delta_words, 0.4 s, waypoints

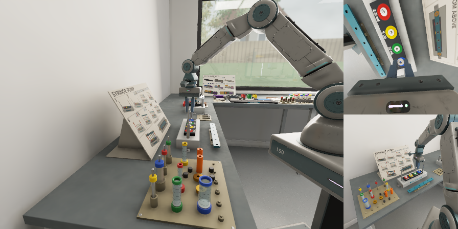R 97 209 864, 1 100 0, -92 1 39, 17. Camera 338, 0 26 96, 100 1 0

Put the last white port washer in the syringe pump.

R right 11 down 25 away 29 ccw 1 close 17
